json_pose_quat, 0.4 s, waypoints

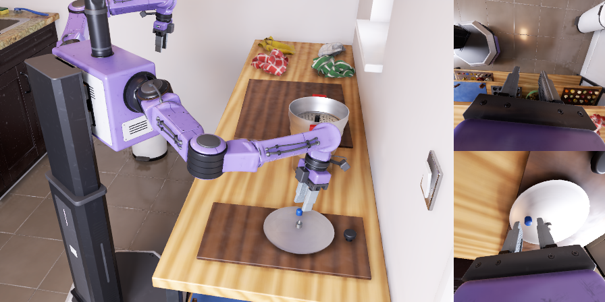R 281 -629 70, -19 8 -98, -35 -94 0, 32. L 519 362 233, -8 15 -98, 87 50 1, 40. Base. Camera -589 -1227 871, 59 62 -52, 73 -69 0
{"right": {"position": [0.281, -0.629, 0.070], "rotation": [0.021, -0.979, 0.177, 0.102], "gripper": 0.032}, "left": {"position": [0.519, 0.362, 0.233], "rotation": [0.074, -0.499, -0.862, -0.046], "gripper": 0.040}, "base": [0.000, 0.000, 0.000]}

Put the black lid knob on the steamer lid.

{"right": {"position": [0.295, -0.700, 0.078], "rotation": [0.000, -0.997, -0.054, 0.052], "gripper": 0.048}}
